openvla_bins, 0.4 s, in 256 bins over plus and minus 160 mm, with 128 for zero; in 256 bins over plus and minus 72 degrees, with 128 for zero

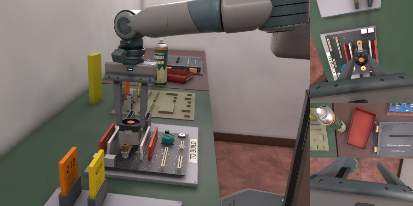R 242 -394 1591, -3 94 33, 27 -31 91, 128. L -66 51 812, -4 95 32, -99 -8 13, 53. Base. Camera 411, 3 -94 -33

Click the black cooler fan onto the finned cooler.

129 128 129 128 128 128 255 128 138 133 128 128 128 85 128 128 128
